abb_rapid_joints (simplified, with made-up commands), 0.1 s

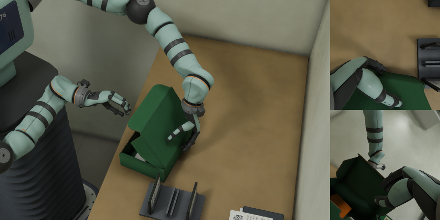R joints 45 6 -84 99 -14 -103 122, 397 133 150, 74 21 -64, 63 13 77, 22, tips 13 22 104, 18 57 105, 3 56 106. L joints 71 39 -81 51 -91 74 -121, 571 164 83, -29 -77 -58, -37 -47 80, 70, tips 12 2 105, 18 -81 105, 3 -81 105. Torso joints 324. Base. Camera 1003 -580 1211, -36 56 -75, 84 54 0
T_ROB_R: MoveAbsJ [45.3,5.8,-83.8,98.8,-14.0,-103.5,122.3], v10, fine, tool0;
T_ROB_R: g_MoveTo 21.9;
T_ROB_R: Set_thumb [12.9,21.9,104.5];
T_ROB_R: Set_index [18.1,56.5,105.4];
T_ROB_R: Set_middle [3.5,56.2,105.6];
T_ROB_L: MoveAbsJ [71.1,39.3,-81.2,50.8,-91.0,74.2,-121.3], v10, fine, tool0;
T_ROB_L: g_MoveTo 70.5;
T_ROB_L: Set_thumb [12.3,2.2,104.6];
T_ROB_L: Set_index [17.7,-80.9,105.4];
T_ROB_L: Set_middle [3.4,-80.8,104.8];
Set_torso [324.3];
Set_base [0.0,0.0,0.0];

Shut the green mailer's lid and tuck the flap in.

T_ROB_R: MoveAbsJ [46.5,2.0,-88.0,89.4,-26.9,-106.7,131.1], v400, fine, tool0;
T_ROB_R: Set_thumb [12.8,22.0,104.6];
T_ROB_R: Set_index [18.3,56.9,105.5];
T_ROB_R: Set_middle [3.5,56.1,105.6];
T_ROB_L: MoveAbsJ [71.1,39.4,-81.2,50.9,-91.0,74.2,-121.3], v10, fine, tool0;
T_ROB_L: g_MoveTo 70.3;
T_ROB_L: Set_thumb [12.5,1.4,104.7];
T_ROB_L: Set_index [17.6,-80.9,105.4];
Set_base [0.1,0.0,0.0];
